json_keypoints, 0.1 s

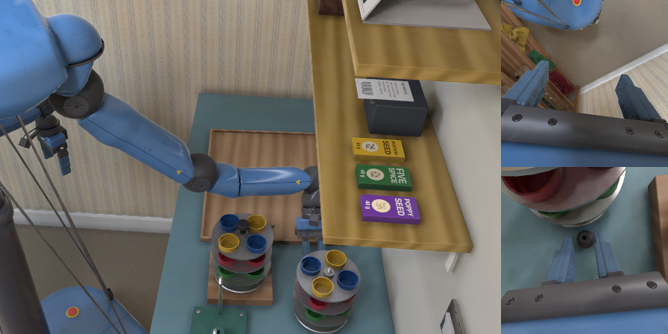R 479 -595 898, -38 -45 -81, -77 64 0, 30. L 180 207 906, 1 0 -100, 0 100 0, 94. Base. Camera -373 -1149 2085, 55 52 -65, 71 -70 5
{"right": {"points": [524.8, -541.2, 995.3, 498.4, -611.5, 898.4, 460.2, -579.3, 898.4]}, "left": {"points": [179.5, 207.3, 1026.3, 180.5, 264.1, 906.2, 180.4, 150.1, 906.4]}, "base": [0.0, 0.0, 0.000]}

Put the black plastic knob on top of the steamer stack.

{"right": {"points": [519.4, -547.1, 984.0, 493.0, -617.3, 887.0, 454.7, -585.2, 887.1]}, "left": {"points": [179.8, 207.1, 1026.3, 180.7, 264.0, 906.2, 180.6, 150.0, 906.4]}}
